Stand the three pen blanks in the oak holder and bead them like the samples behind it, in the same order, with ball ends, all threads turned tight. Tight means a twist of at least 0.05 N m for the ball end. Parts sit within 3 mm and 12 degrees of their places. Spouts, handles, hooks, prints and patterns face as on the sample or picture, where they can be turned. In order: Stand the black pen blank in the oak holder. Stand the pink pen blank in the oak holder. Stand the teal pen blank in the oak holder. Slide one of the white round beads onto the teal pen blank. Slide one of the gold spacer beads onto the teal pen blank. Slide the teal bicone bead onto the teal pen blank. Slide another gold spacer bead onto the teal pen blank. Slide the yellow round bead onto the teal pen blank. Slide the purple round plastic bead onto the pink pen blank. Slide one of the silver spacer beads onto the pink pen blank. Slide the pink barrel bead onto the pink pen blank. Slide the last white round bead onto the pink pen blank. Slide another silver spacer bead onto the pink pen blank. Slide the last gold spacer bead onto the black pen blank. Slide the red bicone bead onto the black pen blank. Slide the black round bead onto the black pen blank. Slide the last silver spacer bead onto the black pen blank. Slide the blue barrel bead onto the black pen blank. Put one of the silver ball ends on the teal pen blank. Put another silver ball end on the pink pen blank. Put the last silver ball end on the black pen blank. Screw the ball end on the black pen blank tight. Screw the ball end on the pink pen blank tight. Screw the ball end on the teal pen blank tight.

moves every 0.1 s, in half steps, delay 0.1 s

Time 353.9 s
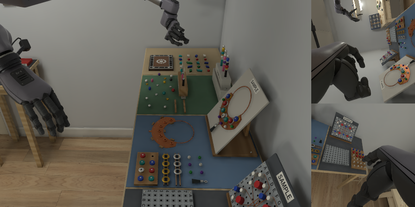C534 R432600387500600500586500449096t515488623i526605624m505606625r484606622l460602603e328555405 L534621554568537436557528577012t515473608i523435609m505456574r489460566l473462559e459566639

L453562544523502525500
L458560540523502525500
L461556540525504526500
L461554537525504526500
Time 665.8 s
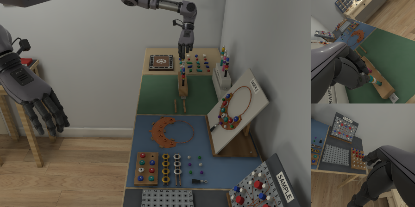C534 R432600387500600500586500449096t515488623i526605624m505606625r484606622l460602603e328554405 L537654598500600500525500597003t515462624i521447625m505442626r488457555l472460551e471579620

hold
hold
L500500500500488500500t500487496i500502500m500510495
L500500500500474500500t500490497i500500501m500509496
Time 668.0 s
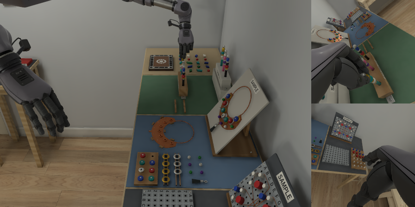C534 R432600387500600500586500449096t515488623i526605624m505606625r484606622l460602603e328554405 L537654598500600500502500600006t514465625i521445625m505442626r488459560l473461554e466576628

Lt500501500i500499500m500499500
hold
Lt500501500i500498500m500499500
Lt500501500i500498500m500499500
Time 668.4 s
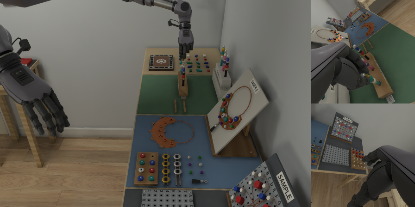C534 R432600387500600500586500449096t515488623i526605624m505606625r484606622l460602603e328554405 L537654598500600500502500600009t514466625i521445625m505440626r488459560l473461554e466576628

Lt500505500i501494500m500495500
Li501493500m500495499r500501503l500501503
Lt501503499m500497499r500501504l500501504
Lt501500500r500501504l500501504
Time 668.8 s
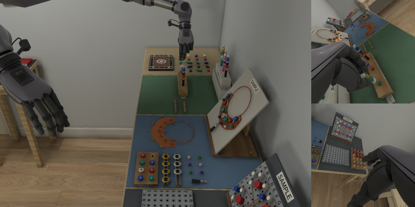C534 R432600387500600500586500449096t515488623i526605624m505606625r484606622l460602603e328554405 L537654598500600500502500600018t514471625i522438625m505436625r489459562l473462556e466576628

Lr500500503
Lr500500502
Ll500500501
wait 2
L503500503t500495499i500502500m500503500
L506500502t500493499i500503500m500505500
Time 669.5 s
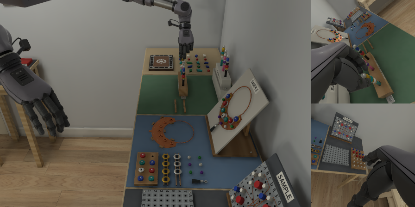C534 R432600387500600500586500449096t515488623i526605624m505606625r484606622l460602603e328554405 L537654598500600500502500600019t515470625i522437625m505436625r489460566l473462559e466576628

L506500502i500503500
Lt500496500i500504500m500505500
Lt500499500m500505500
Lt500502500i500504500m500500499
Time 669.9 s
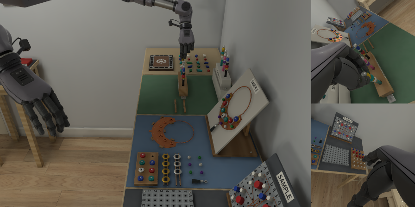C534 R432600387500600500586500449096t515488623i526605624m505606625r484606622l460602603e328554405 L538654599500600500502500600009t515464624i522440625m505440625r489460566l473462559e467576627

Lt500498499i500499500m500501499
Lt501493498i500501500m500502499r500500498l500500498
Lt501493499i500500499r500500497
Lt500495499i500502499l500500497
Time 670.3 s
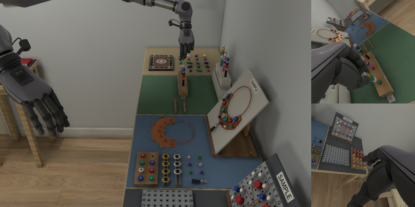C534 R432600387500600500586500449096t515488623i526605624m505606625r484606622l460602603e328554405 L538654599500600500502500600008t515465624i522441625m505441625r489460566l473462559e467576627

L500500497m500503499r500500497
Lr500500497l500500498
L500500497l500499498
L500500497
